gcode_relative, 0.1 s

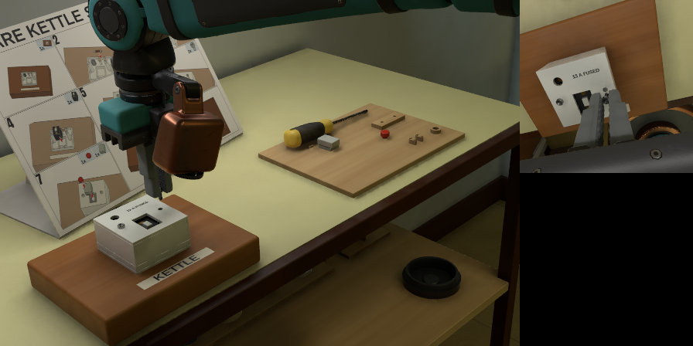R 647 123 121, 0 -1 -100, -7 -100 1, 8. Camera -66 643 577, 64 -62 -46, -72 -70 -5

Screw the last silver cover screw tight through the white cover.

G91 G1 X0.3 Y0.2 Z0.0 A0.0 B0.0 C0.0 S0.1
